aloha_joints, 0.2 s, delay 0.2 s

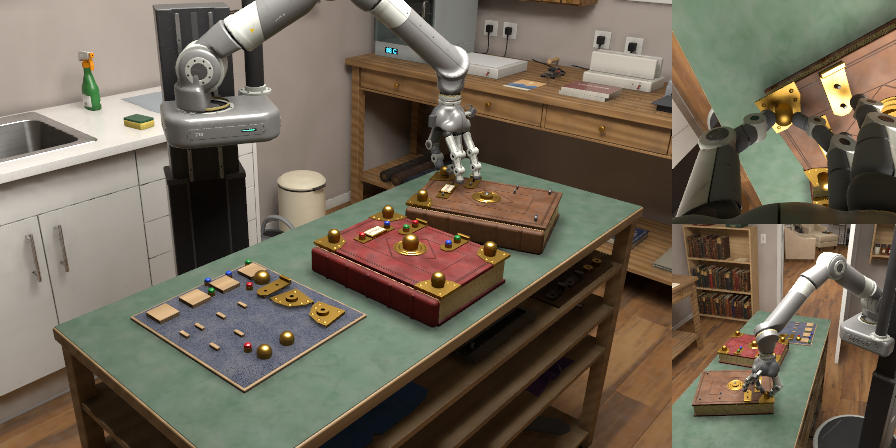R joints -75 51 4 80 -20 58 50, 198 635 967, 0 0 -100, 96 27 0, 20, tips 0 -23 175, 30 95 176, 0 20 177, -30 94 176. Torso joints 868. Base. Camera 1832 -203 1616, -87 27 -42, 30 95 0
[-1.313, 0.882, 0.071, 1.396, -0.348, 1.009, 0.868, 0.13, 0.000, -0.023, 0.175, 0.030, 0.095, 0.176, 0.000, 0.020, 0.177, -0.030, 0.094, 0.176, 0.868, 0.000, 0.000, 0.000]

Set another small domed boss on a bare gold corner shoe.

[-1.437, 0.888, -0.119, 1.394, -0.155, 1.015, 1.571, 0.04, 0.000, -0.008, 0.169, 0.030, 0.096, 0.176, 0.000, -0.003, 0.167, -0.030, 0.094, 0.176, 0.868, 0.000, 0.000, 0.000]
